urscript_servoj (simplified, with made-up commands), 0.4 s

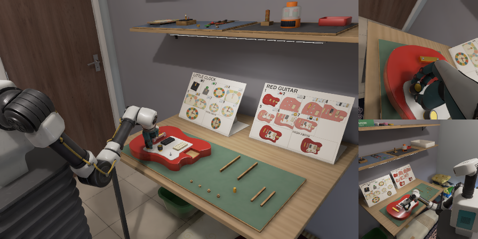R joints 24 4 96 24 -84 -27, 555 -176 850, 1 1 -100, 85 52 2, 9, tips 6 32 123, 26 59 125, 5 53 122, -10 43 56, -22 42 51. Torso joints 348. Base. Camera -417 -850 1504, 81 41 -41, 42 -90 -8
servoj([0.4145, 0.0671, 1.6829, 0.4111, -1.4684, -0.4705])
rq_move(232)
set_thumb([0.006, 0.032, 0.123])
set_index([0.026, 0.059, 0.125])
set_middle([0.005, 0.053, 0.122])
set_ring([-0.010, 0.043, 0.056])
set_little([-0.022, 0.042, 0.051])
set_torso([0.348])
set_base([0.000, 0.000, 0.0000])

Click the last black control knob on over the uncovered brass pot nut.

servoj([0.4121, 0.0674, 1.6819, 0.4120, -1.4680, -0.4728])
rq_move(152)
set_thumb([0.013, 0.019, 0.124])
set_index([0.024, 0.076, 0.125])
set_middle([0.005, 0.073, 0.125])
set_ring([-0.010, 0.040, 0.060])
set_little([-0.022, 0.041, 0.054])
set_base([0.000, 0.000, -0.0003])
